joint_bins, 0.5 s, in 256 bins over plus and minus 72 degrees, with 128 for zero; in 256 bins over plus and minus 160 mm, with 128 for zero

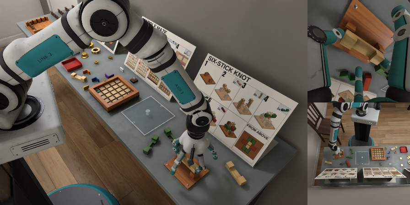R joints 22 51 97 0 32 -108, 567 -210 62, 0 0 -100, 7 100 0, 90, tips 0 -55 146, 89 -29 145, 33 47 147, -27 38 146, -89 -29 145. Torso joints 776. Base. Camera 210 -630 862, 31 66 -69, 91 -42 0

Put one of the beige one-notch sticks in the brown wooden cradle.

128 128 129 128 128 128 122 128 128 128 128 128 128 128 128 128 128 128 128 128 128 128 128 128 128 128
